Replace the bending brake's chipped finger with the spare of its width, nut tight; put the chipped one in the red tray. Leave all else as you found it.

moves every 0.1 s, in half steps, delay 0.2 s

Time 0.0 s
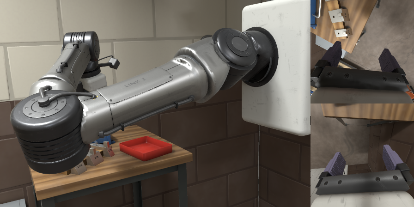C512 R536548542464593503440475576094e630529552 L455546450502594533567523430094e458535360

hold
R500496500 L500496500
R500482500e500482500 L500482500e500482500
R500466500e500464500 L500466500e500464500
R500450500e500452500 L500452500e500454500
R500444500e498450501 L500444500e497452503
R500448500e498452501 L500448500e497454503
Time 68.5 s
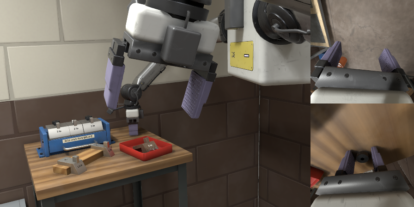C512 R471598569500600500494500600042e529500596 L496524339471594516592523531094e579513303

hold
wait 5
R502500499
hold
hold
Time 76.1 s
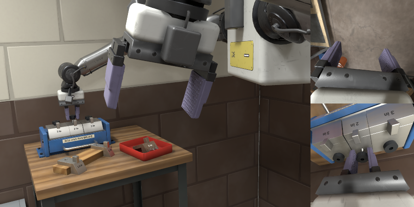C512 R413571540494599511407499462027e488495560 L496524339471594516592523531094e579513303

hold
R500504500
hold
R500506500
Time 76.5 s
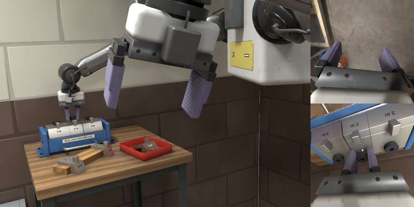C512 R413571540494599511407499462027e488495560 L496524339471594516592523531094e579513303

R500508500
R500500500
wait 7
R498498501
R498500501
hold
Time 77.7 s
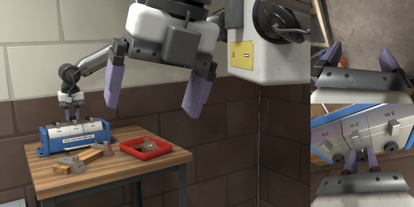C512 R413571540494599511407499462027e488496560 L496524339471594516592523531094e579513303

R501502498
R501502498
R500504500
R500506500
hold
R500500500
hold
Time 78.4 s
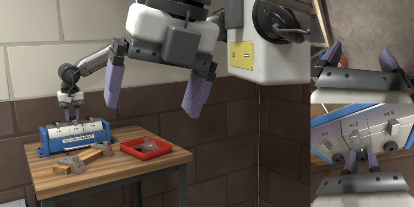C512 R413571540494599511407499462027e488496560 L496524339471594516592523531094e579513303

hold
hold
R500500500
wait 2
R501500498
R503500497
hold
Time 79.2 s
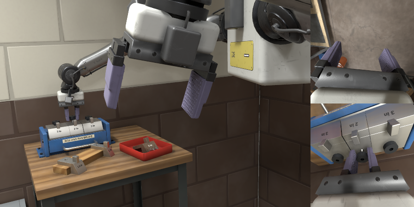C512 R413571540494599511407499462027e488496560 L496524339471594516592523531094e579513303

hold
R500500500
R500502500
hold
R500504500
hold
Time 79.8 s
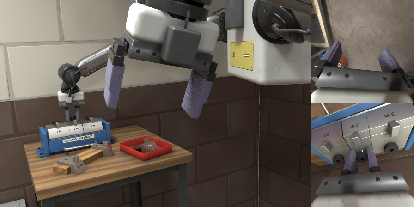C512 R413572539494599511407499462027e488496560 L496524339471594516592523531094e579513303

R500504500
R500504500
R500504500
hold
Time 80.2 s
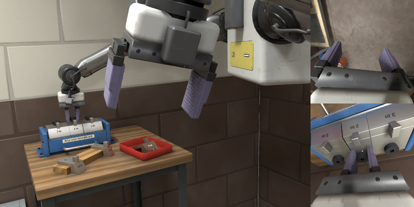C512 R413572539494599511407499462027e488496560 L496524339471594516592523531094e579513303

R500504500
hold
R500500500
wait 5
R500500500500500500510
R500500500500500500506
hold
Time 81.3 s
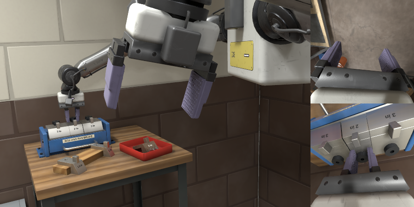C512 R413573539494599512408499462027e487496559 L496524339471594516592523531094e579513303

hold
hold
R500500500498500499500
R500500500497500497500
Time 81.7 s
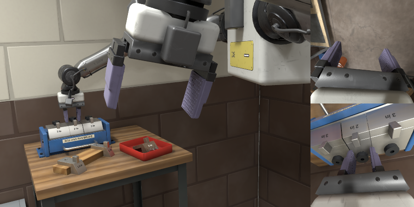C512 R413573539494599512408499462034e487496559 L496524339471594516592523531094e579513303

R502500501491500495500
R502498501486500492500
R501498502486500492500
R498498499489500495500
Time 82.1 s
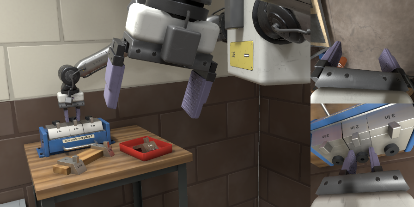C512 R413573539496600507407499462033e488497559 L496524339471594516592523531094e579513303

hold
R500500500498500499500
R500500500500500500486
hold
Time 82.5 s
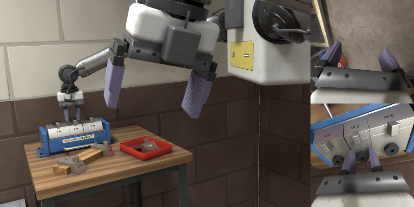C512 R413572540500600501407500462033e488498559 L496524339471594516592523531094e579513303

R500500500
hold
hold
hold
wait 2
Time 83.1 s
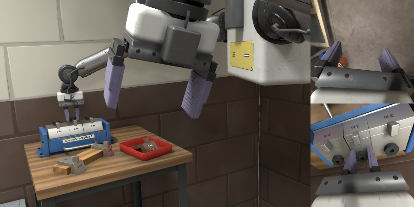C512 R413572539500600501407500462027e488499559 L496524339471594516592523531094e579513303

R502502501
R502504501
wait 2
R502504501500542500500
R502504501500586500500
R502504501500608500500
R502504501500610500500
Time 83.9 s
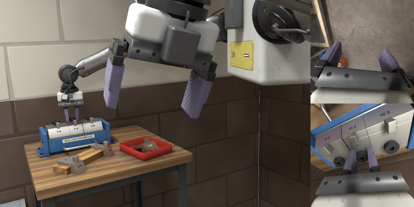C512 R413572539500600501402500480027e488499559 L496524339471594516592523531094e579513303

R502504501500610500500
R502504501500610500500e499496498
R502504501500610500500
R502504501500610500500
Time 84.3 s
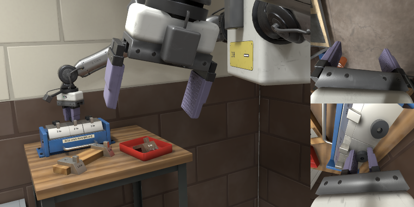C512 R413572539500600501416500554027e487498559 L496524339471594516592523531094e579513303

R502504501500610500500
R502504501500610500500e501492498
R502504501500610500500
R502504501500610500500
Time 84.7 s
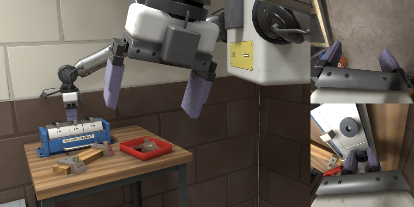C512 R413572540500600500477500597027e487498558 L496524339471594516592523531094e579513303

R502504499500610500500
R502504499500608500500
R502504499500608500500e501490498
R502504499500610500500
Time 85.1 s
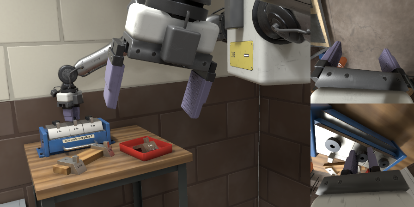C512 R413572540500600500552500585027e487496558 L496524339471594516592523531094e579513303

R502504499500610500500
R502504499500610500500
R502504499500610500500
R502504499500610500500
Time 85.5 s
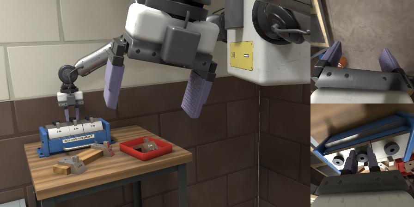C512 R413572540500600500597500525027e486495558 L496524339471594516592523531094e579513303

R501504498500608500500e496488493
R501504498500604500510
R501504498500582500506
R501504498500550500500
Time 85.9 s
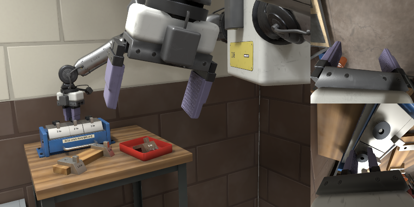C512 R413572540500600500587500451027e486493557 L496524339471594516592523531094e579513303

R500502500500486500500
R499498502500428500500
R499498502500396500500
R500500500499390502500
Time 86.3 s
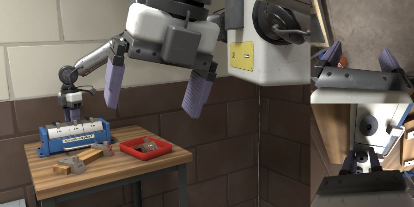C512 R413573539500600500578500438033e485492556 L496524339471594516592523531094e579513303

R500500500499390502500
R500500500500390500500
R501500498500388500500
R501500498500390500500
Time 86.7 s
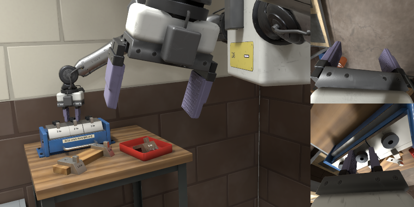C512 R413573540500600499599500511033e486494558 L497524339471594516592523531094e579513303

R502500501500390500500e498502499
R499500502500390500500
R500500500500390500500
R500500500500390500500
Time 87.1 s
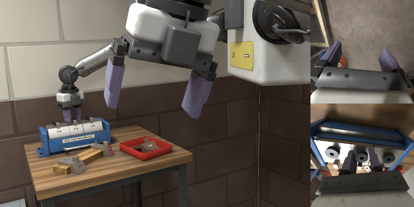C512 R413573540501600500563500578033e487496558 L496524339471594516592523531094e579513303

R500500500500390500500
R499500502500390500500
R500500500500390500500
R500500500500390500500
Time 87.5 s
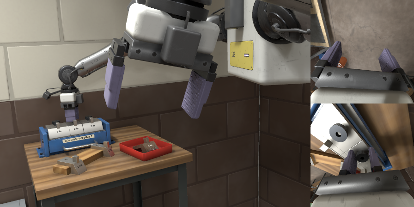C512 R413573539501600500489500599033e487497558 L496524339471594516592523531094e579513303

R500500500500390500500
R500500500500390500500e503502503
R500500500500390500500
R500500500500390500500
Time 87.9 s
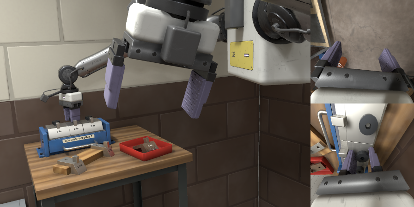C512 R413573540501600501422500563033e487498559 L496524339471594516592523531094e579513303

R500500500498388499500
R500500500498388499500e500500500
R500500500500390500500
R498498499500390500500
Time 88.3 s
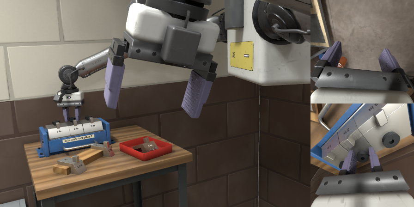C512 R413573540500600500401500489033e488499559 L496524339471594516592523531094e579513303

R500500500500390500500
R500500500500390500500
R500500500500390500500
R500500500500394500491
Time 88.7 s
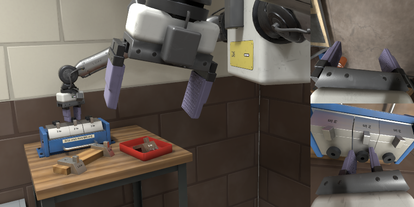C512 R413573540500600500437500422033e488499560 L496524339471594516592523531094e579513303

R500500500500416500500
R500500500500444500500
R500500500500472500500
hold
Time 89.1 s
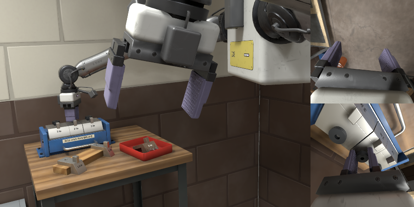C512 R413573540500600500498500400027e488501560 L496524339471594516592523531094e579513303

hold
hold
hold
R500500500500544500500
R500500500500588500500e495492496
